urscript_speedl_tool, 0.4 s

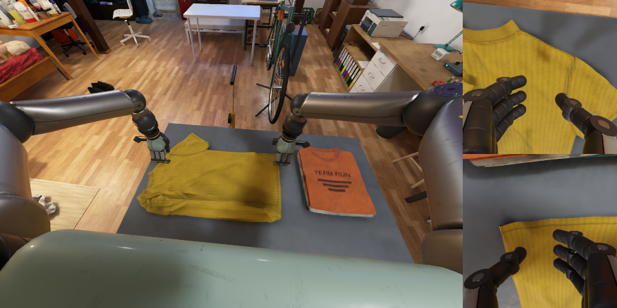R 233 640 425, 0 100 -1, -9 -1 -100, 36, tips 0 -27 145, 23 26 146, 0 26 147, -23 26 147. L -323 640 438, 0 100 0, 10 0 100, 39, tips 0 30 145, 23 -27 146, 0 -26 146, -23 -26 147. Base. Head 5 55. Camera 738, 0 82 57, 100 0 0

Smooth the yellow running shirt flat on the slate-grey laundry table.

speedl(in_tool([-0.016, -0.099, 0.042, 0.00, 0.00, 0.00]), a=5) # right
rq_move(182) # right
set_thumb([0.000, 0.000, 0.000]) # right
set_index([0.000, 0.000, 0.000]) # right
set_middle([0.000, 0.000, 0.000]) # right
set_ring([0.000, 0.000, 0.000]) # right
speedl(in_tool([0.024, 0.102, 0.033, 0.00, 0.00, 0.00]), a=5) # left
rq_move(179) # left
set_thumb([0.000, 0.008, 0.003]) # left
set_index([0.000, -0.007, 0.003]) # left
set_middle([0.000, -0.009, 0.001]) # left
set_ring([0.000, -0.010, 0.001]) # left
set_base([0.000, 0.000, 0.000])
set_head([0.00, 0.00])
